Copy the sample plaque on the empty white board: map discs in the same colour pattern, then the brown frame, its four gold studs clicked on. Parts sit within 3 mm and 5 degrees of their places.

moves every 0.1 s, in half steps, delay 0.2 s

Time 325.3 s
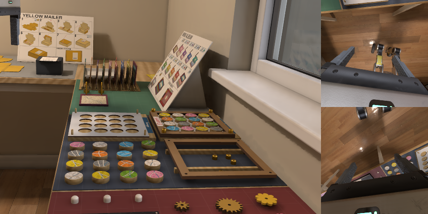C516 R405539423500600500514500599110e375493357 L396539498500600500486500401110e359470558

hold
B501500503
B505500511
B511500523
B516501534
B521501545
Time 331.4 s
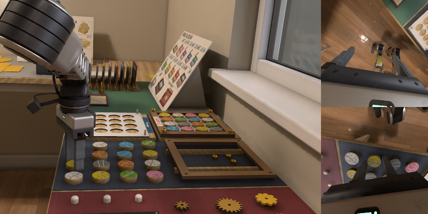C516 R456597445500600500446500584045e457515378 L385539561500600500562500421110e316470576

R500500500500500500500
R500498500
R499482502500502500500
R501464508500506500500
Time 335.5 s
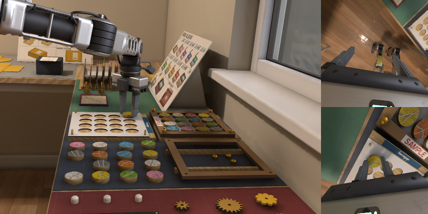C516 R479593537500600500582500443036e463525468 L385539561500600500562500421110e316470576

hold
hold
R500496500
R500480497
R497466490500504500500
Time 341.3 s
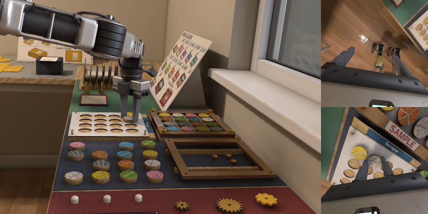C516 R481594526500600500581500442036e470525456 L385539561500600500562500421110e316470576

hold
hold
R500496500
R501480498
R503464492500502500500
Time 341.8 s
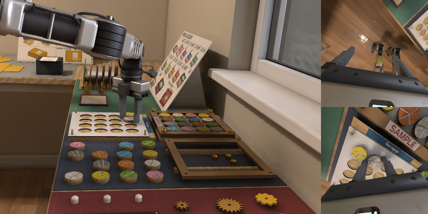C516 R481594526500600500581500442045e470525456 L385539561500600500562500421110e316470576

R512472471500508500500
R523490447500516500500
R533500423500522500500
R538500406500526500500
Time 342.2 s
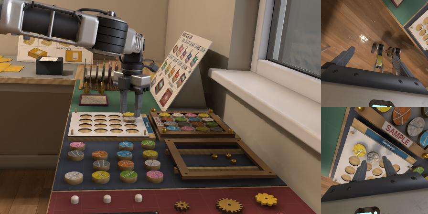C516 R482589523500600500580500440045e471522453 L385539561500600500562500421110e316470576

R542500399499530502500
R542500399499530502500
R540502405499526502500
R535504417500524500500
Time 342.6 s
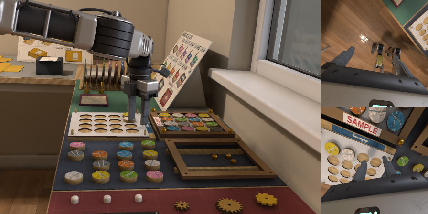C516 R489589504500600501567500426045e476522434 L385539561500600500562500421110e316470576

R526512439500518500500
R516522462500510500500
R507524480497506500500
R503516492
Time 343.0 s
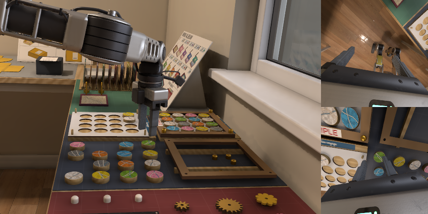C516 R496590487500600501553501415045e475521419 L385539561500600500562500421110e316470576

R501508498500500500500
hold
hold
hold
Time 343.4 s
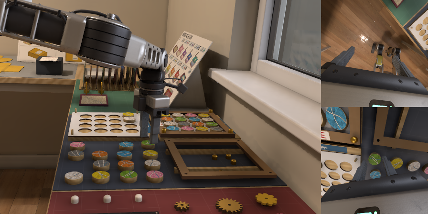C516 R497594484500600500551500414045e475522418 L385539561500600500562500421110e316470576

R500510500
R500520500
R500518500
R499508502500500500460
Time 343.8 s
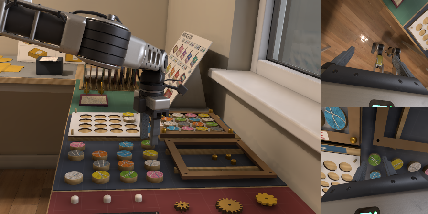C516 R497595484500600500551500414045e475523418 L385539561500600500562500421110e316470576

R499502502500500500460
R500502500500500500460
hold
R500498500
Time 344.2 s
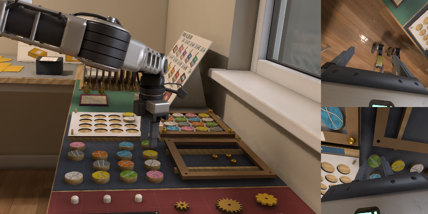C516 R497597484500600500551500414036e475524418 L385539561500600500562500421110e316470576

R499482502500498500500
R499464504500494500500e502480497
R495456514500476500500e505474506
R489460524500454500500
R481476538500430500500
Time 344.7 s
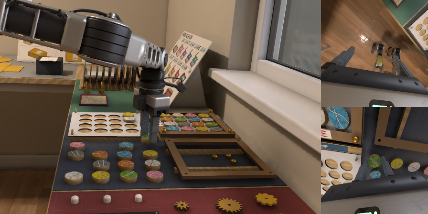C516 R497592485500600500555500416036e475522418 L385539561500600500562500421110e316470576

R478490546500414500500
R475500549500408500500
R475500549500408500500
R475500549501408498500
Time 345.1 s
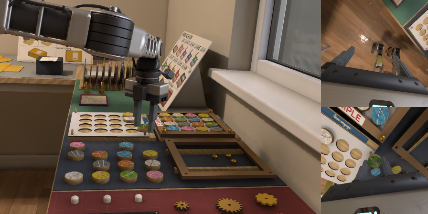C516 R493588493500600500590500456036e476519423 L385539561500600500562500421110e316470576

R477500550501406498500
R477500550500406500500
R475500549500408500500
R477500543500414500500
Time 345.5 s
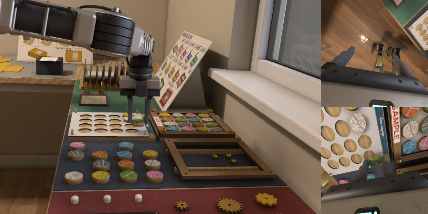C516 R488588504500600500597500523036e476520433 L385539561500600500562500421110e316470576

R481500538500424500500
R486504529500444500500
R490510520500464500500
R496514509500482500500
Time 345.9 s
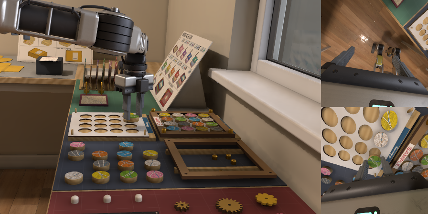C516 R484588513500600500567500574036e475520442 L385539561500600500562500421110e316470576

R499512502
R500508500500498500500
hold
hold
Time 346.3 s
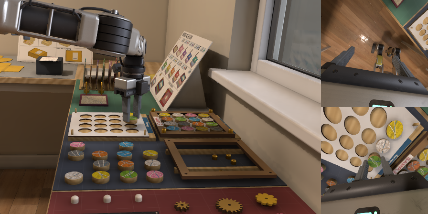C516 R483590515500600500558500581036e474521445 L385539561500600500562500421110e316470576

hold
R500508500
R500514500502502501500
R500516500
R500512500
